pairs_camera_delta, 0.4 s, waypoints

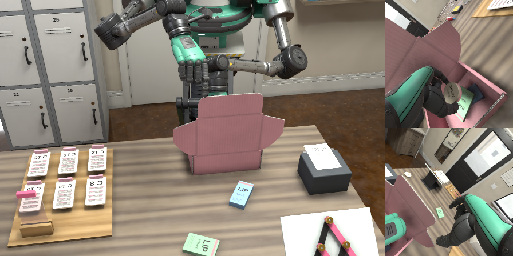R 8 -111 1176, 1 90 44, 47 38 -80, 53, tips 15 1 125, 15 94 126, 6 43 74, -10 40 66, -21 39 60. L 72 23 1368, 13 80 58, 12 -60 79, 31, tips 15 -14 124, 15 -75 125, 6 -45 62, -10 -43 56, -22 -42 51. Base. Camera 937, 0 -80 -60

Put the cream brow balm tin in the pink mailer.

R: position x=+1 y=+0 z=+0 rotation rx=+0.6 ry=+0.2 rz=-0.4 grip=-1 thumb thumb_x=+0 thumb_y=+0 thumb_z=+0 index index_x=+0 index_y=+0 index_z=+0 middle middle_x=+0 middle_y=+1 middle_z=-1 ring ring_x=+0 ring_y=+0 ring_z=+0 little little_x=+0 little_y=+0 little_z=+0 | L: position x=+0 y=+36 z=+29 rotation rx=+0.2 ry=+0.3 rz=+0.3 grip=-16 thumb thumb_x=+0 thumb_y=-13 thumb_z=-1 index index_x=+1 index_y=+12 index_z=-2 middle middle_x=+0 middle_y=+0 middle_z=+0 ring ring_x=+0 ring_y=+0 ring_z=+0 little little_x=+1 little_y=+1 little_z=+1 | base forward=+0 left=+1 turn_left=+0.0
